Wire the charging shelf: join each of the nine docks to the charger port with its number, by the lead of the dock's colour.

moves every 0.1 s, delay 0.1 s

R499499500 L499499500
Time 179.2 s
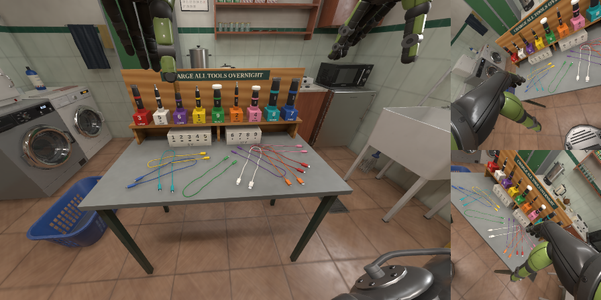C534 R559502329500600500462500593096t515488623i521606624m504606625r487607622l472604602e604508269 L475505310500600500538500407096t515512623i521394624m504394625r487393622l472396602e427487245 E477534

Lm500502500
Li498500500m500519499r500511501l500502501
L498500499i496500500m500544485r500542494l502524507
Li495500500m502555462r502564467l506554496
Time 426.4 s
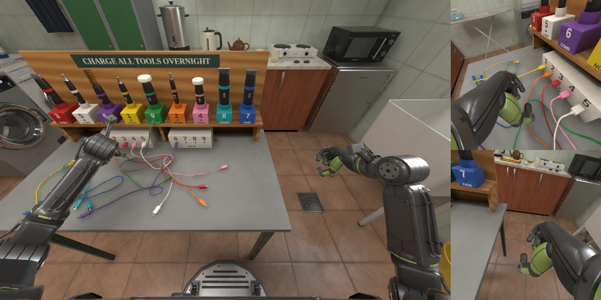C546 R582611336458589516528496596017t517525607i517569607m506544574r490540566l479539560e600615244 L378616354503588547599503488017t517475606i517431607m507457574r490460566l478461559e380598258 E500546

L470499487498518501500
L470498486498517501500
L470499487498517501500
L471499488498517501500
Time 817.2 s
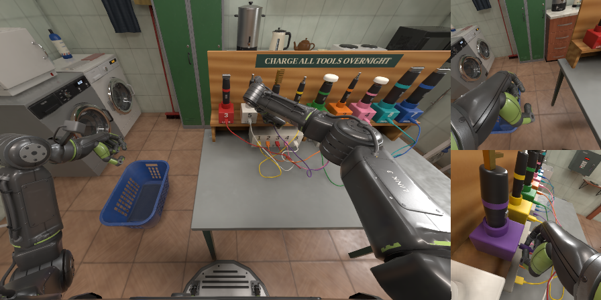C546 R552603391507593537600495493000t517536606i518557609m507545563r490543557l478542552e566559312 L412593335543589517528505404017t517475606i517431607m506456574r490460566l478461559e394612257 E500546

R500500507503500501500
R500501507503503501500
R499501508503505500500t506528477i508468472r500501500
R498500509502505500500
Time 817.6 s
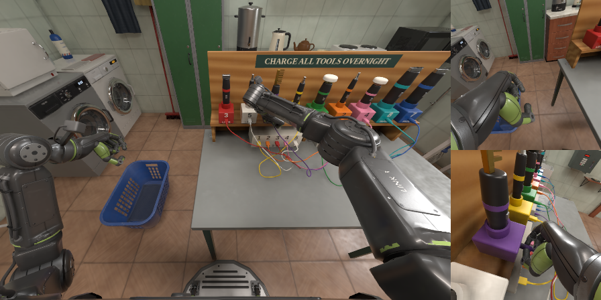C546 R552603392508591540599496490000t515537606i518558609m507545563r489543556l478542551e564560313 L412593336543588517528505404017t517475606i517431607m506456574r490460566l478461559e394612258 E500546

R499500508501501500500
R501500507501497500500e501497500
R501500506501496500500e502497501
R501500506t509525479e499498501
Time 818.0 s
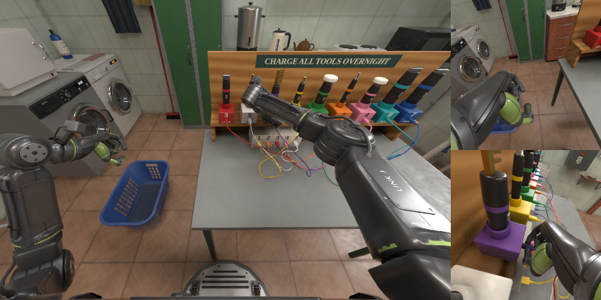C546 R552603393508591541599496489000t513539605i518560609m507545563r490543556l478542551e564560313 L412594335543588517528505404017t517475606i517431607m506456574r490460566l478461559e394613258 E500546

Re497499501
hold
hold
R501500504
R501500502
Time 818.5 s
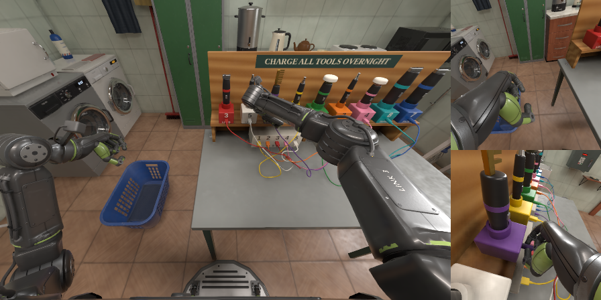C546 R552603393508591542599496490000t513539605i518559609m507545563r490543556l478542551e565559313 L412594336543588517528505404017t517475606i517431607m506456574r490460566l478461559e394612258 E500546

R502499500500497500500
R503498498500496500500
R503498498500497500500
R502498498
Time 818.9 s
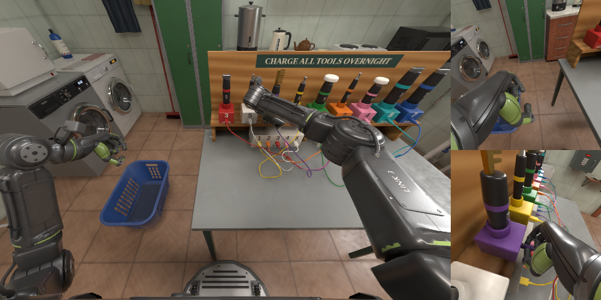C546 R552603391507591542600496494000t514539605i518559609m507545563r490543556l478542551e569559311 L412594335543589517528504404017t517475606i517431607m506456574r490460566l478461559e394612257 E500546

R502498498
hold
hold
R501498498t504515490i504480489
Rt499500500i500499500
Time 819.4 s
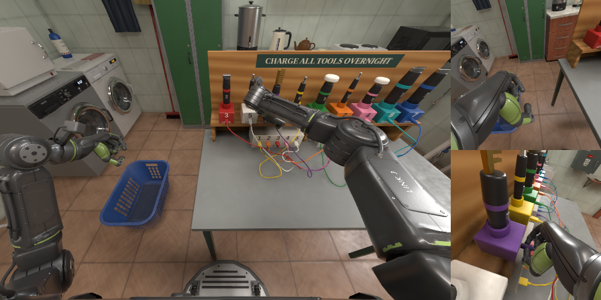C546 R552603391506591542600495495000t515538605i518559609m507545563r490543556l478542551e569559311 L412594335543588517528504404017t517475606i517431607m506456574r490460566l478461559e394612256 E500546

R500498498t500498500i500502500
R499498498t500497499i500505499
R499494496t501492500i499508499m500499503r500499502l500499501
R500488494t502492500i499506498m500499506r500498506l501497503
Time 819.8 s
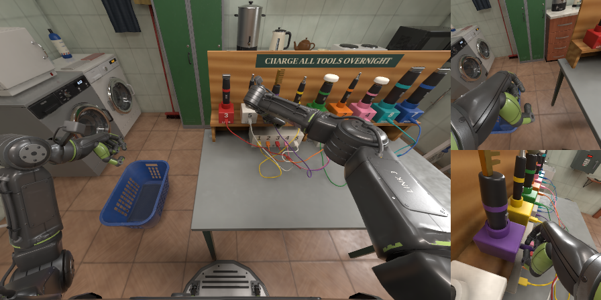C546 R552602391507591542600495494003t514535605i518562609m507545563r490543556l478542551e569559311 L412594335543589517528505404017t517475606i517431607m506456574r490460566l478461559e394612256 E500546

R504485490t502495501i499502499r500499504l501499504
R508485487t501494501i499503500m500500506r501497504l501499503
R513486487i500503500m499500506r500498504l501500506
R519488488500499501500t501497500r500499505
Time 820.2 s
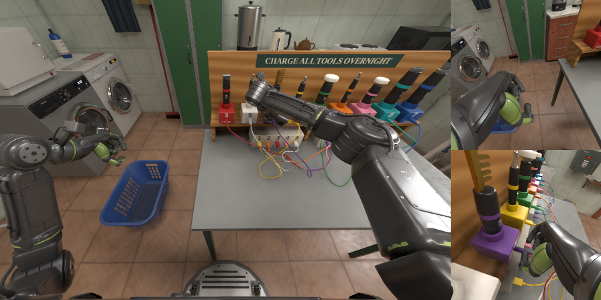C546 R554596386506590542600495495014t516527606i517567608m507544570r490540562l478540555e575556309 L412594335543588517528504404017t517475606i517431607m506456574r490460566l478461559e394612256 E500546

R530492492499498500500e528494490
R539497496499497500500m500500501e531494487
R543500497500497501500
R544499498500496501500
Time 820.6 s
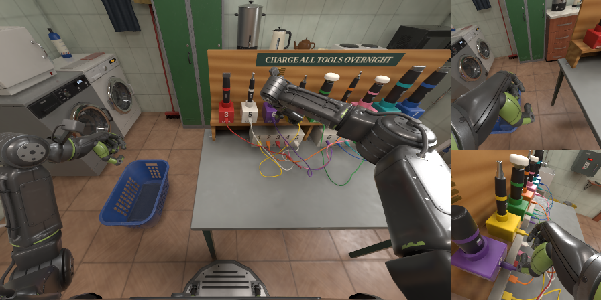C546 R567593384504591542600496498016t517525606i517569608m506544574r490540566l479539559e589553304 L412593335544588517528504404017t517475606i517431607m506456574r490460566l478461559e393612257 E500546

R543500498500496500500
R540499498500497500500
R533499498500498500500
R524499498500498500500
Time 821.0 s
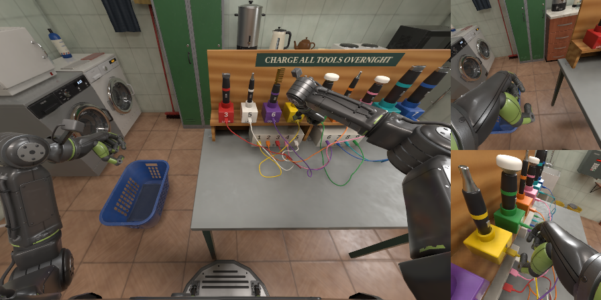C546 R585593383502591542600497503016t517525606i517569608m506544574r490540566l479539559e599554297 L412593335543589517528505404017t517475606i517431607m506456574r490460566l478461559e393612257 E500546

R512499498
Re502498498
R500499499
hold
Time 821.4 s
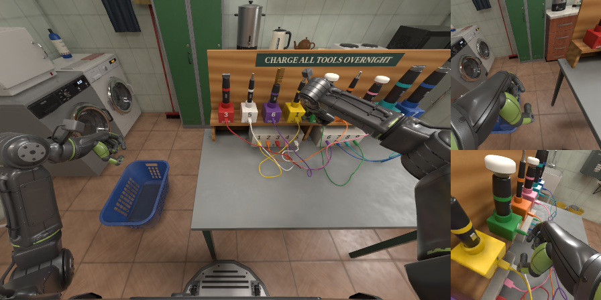C546 R590593383501591542600497505016t517525606i517569608m506544574r490540566l479539559e601554295 L412593335543589517528505404017t517475606i517431607m506456574r490460566l478461559e393612257 E500546

hold
hold
R490501501501502499500t500502499i500498499
R481504503502504499500t500508498i501493497m500500498r500500498l500500498
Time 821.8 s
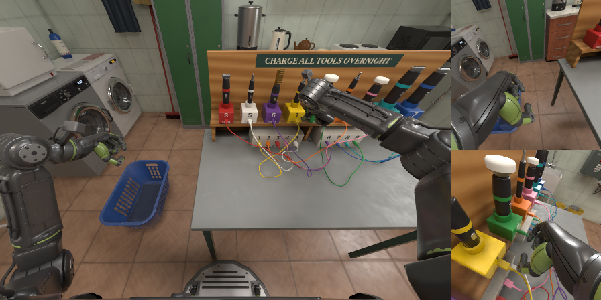C546 R589594383502591542600496504016t517525606i517569608m506544574r490540566l479539559e600555296 L412593335543589517528505404017t517475606i517431607m506456574r490460566l478461559e393612257 E500546

R477507505503504499500t500504499i500496499m500500499r500500499l500499500
R479507505502504499500t501508497i501492497m500500497r500500498l500500498
R486507503501503499500t500497502i499502502m500500502r500500502l500500501
R493508501501502499500t500496502m500500502
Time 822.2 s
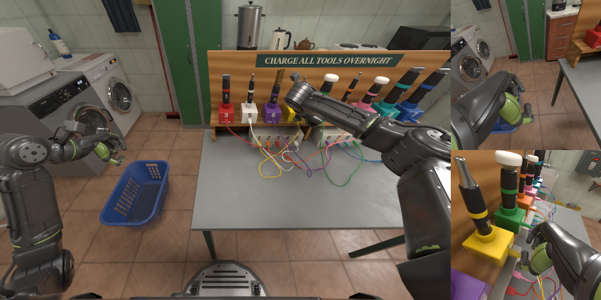C546 R580597385506590544600495498006t518532604i518562605m506543572r490540564l478539558e593557301 L412594335543589517528504404017t517475606i517431607m506456574r490460566l478461559e394612257 E500546

R498509500r500500502e497501501
R500509500
R500509500i500501500
R500509499
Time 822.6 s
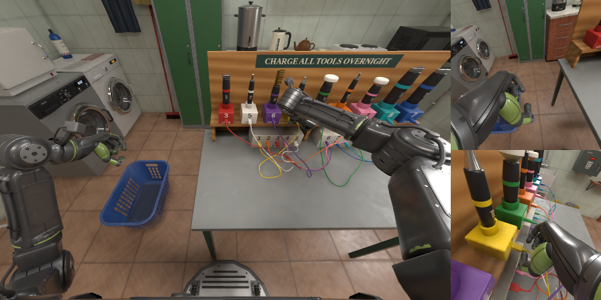C546 R579602386507589545600494497013t517527607i517566608m506543574r490540566l478539559e592559302 L412594335543589517528505404017t517475606i517431607m506456574r490460566l478461559e394613256 E500546

R500504499
hold
hold
R500498500t500505500i500495500
hold
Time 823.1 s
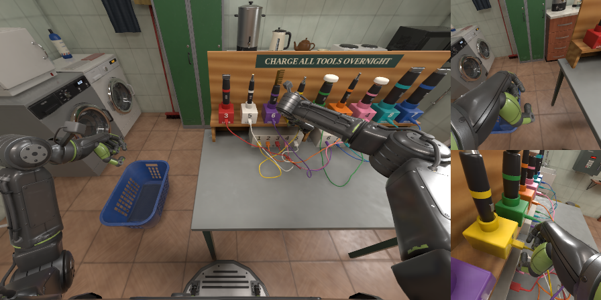C546 R579604386507589545600494497013t517527607i517567608m506543574r490540566l478539559e592560302 L412594335543589517528505404017t517475606i517431607m506456574r490460566l478461559e394613256 E500546

R500497500i501495500
R500497500i501495500
Rt500501500i501495500
Rt500501500i500495500
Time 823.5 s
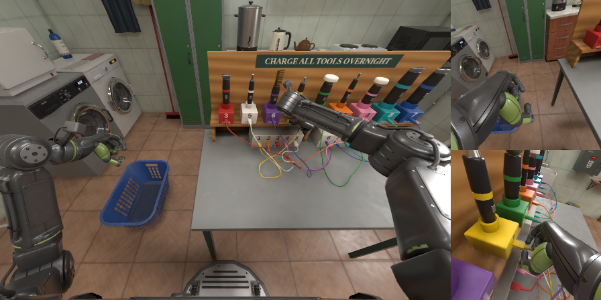C546 R579603387507589545600494497005t517532607i518561608m506543574r490540566l478539559e591559302 L412594335543589517528505404017t517475606i517431607m506456574r490460566l478461559e394613256 E500546

Rt500503500i500499500
Rt500503500
Rt500502500
Rt501507496i502490495m500500499r500500498l501500499
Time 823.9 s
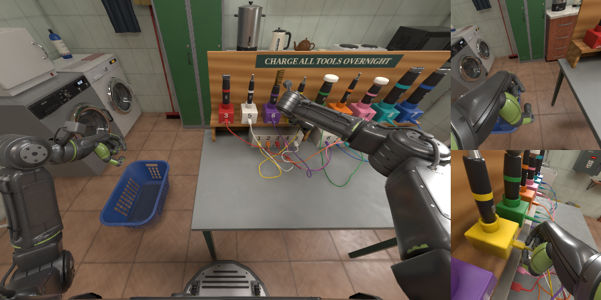C546 R579603387507589545600494497002t517534607i518560608m506543574r490540566l478539559e591559302 L412594335543589517528505404017t517475606i517431607m506456574r490460566l478461559e394613256 E500546

Rt502512492i503485491m500500497r500500497l501500497
R500499501500501500500t502513492i503484491
R499498502t502515491m500500497r500500497
R499498503500502501500t503517490i504483490m500500497r500500497l501500498
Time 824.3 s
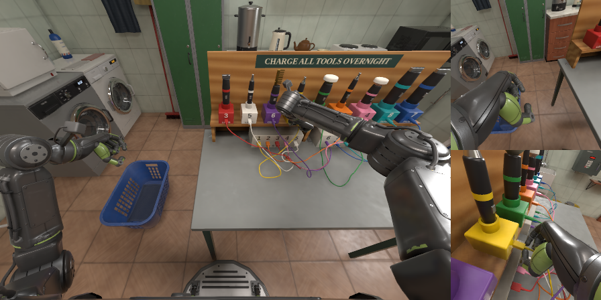C546 R579603387507589544600494496002t517534607i518558608m506543571r490540563l479539557e590559303 L412594335543589517528505404017t517475606i517431607m506456574r490460566l478461559e394613257 E500546

R500498505501502501500t503520487i504480487m500500497l501501498
R499498506501502500500t504523485i505478484m500500497r500500497l500501498
Rt505525482i506476481m500500497l500500498
R499499505t506527480i507473478m500500497r500501497l500500498
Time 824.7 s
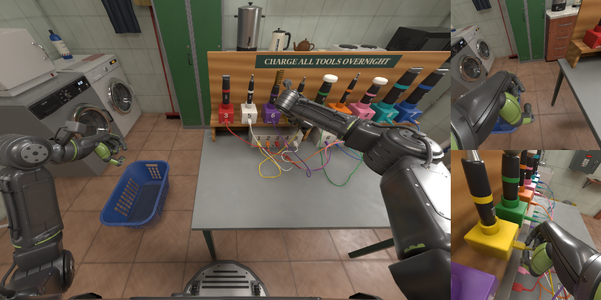C546 R579603388509589544600494493002t516535606i518559609m506544567r490540560l479540554e589560304 L412594335543589517528505404017t517475606i517431607m506456574r490460566l478461559e394613257 E500546

Rt507530477i508471475m500500497l500501498
Rm500500497r500501498l500501498
Rt507529477i508471474m500501498r500501498
Rm500501498l500501499
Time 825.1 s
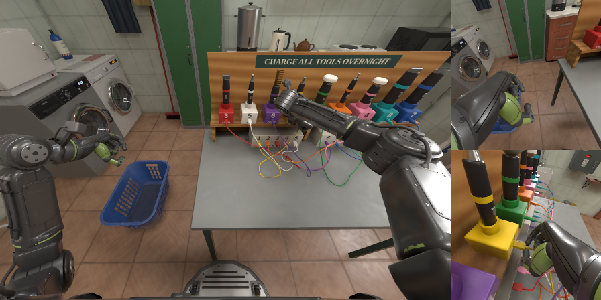C546 R579603388509589544600494493001t515536606i518560609m506544564r490541557l479541552e589560304 L412594335543588517528505404017t517475606i517431607m506456574r490460566l478461559e394613257 E500546

R500500506500500500500
R500500507501501500500m500501499r499501499
R499500508501501500500
R499500509500501500500
